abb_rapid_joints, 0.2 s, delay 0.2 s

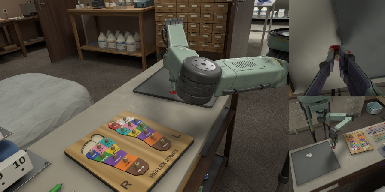R joints -60 96 76 124 76 97 -51, 610 -21 88, 0 -1 -100, -26 -97 1, 10. Torso joints 569. Base. Camera 313 778 503, 43 -77 -47, -89 -46 -7
MoveAbsJ [-60.0,96.3,75.9,124.1,76.3,97.5,-50.9], vmax, fine, tool0;
g_MoveTo 9.7;
Set_torso [569.4];
Set_base [0.0,0.0,0.0];

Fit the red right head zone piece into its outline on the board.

MoveAbsJ [-68.0,96.0,77.8,113.7,79.7,98.7,-14.4], vmax, fine, tool0;
g_MoveTo 0.0;
Set_base [-0.1,-0.1,0.0];
